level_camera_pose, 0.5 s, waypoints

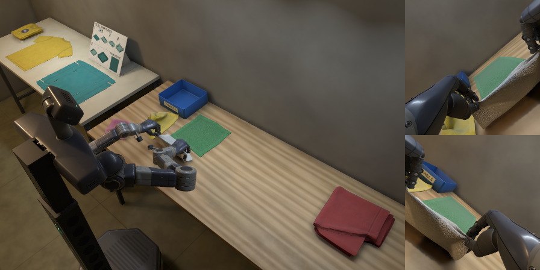R -191 1412 1346, 26 89 36, 51 -45 73, 2, tips 18 34 124, 22 52 126, 8 49 126, -13 47 122, -28 49 109. L -346 1412 1492, 35 90 27, -71 44 -55, 0, tips 16 -37 125, 22 -53 126, 5 -52 124, -12 -47 122, -28 -49 110. Base. Camera 2305, -4 69 72, 100 6 0
R452853586526589536551455573002t500500500i500500500m500500500r500500500l500500500 L414853623535590527429544445000t500500500i500500500m500500500r500500500l500500500 B500500500

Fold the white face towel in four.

R447860581529587540549450572000t502532486i496479490m497490494r500501500 L409860617539587530431549447000t503468485i497523489m500506497
